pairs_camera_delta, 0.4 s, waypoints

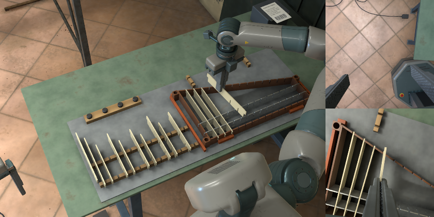R 205 -76 1528, 0 61 79, 83 -44 34, 2. L -426 246 1101, 0 62 79, 79 -49 38, 128. Base. Camera 1257, 0 -62 -79

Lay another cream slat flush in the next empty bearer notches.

R: position x=+0 y=+25 z=+9 rotation rx=-0.3 ry=+5.0 rz=+6.3 grip=-2 | L: position x=+0 y=+0 z=+0 | base forward=+0 left=+0 turn_left=+0.0
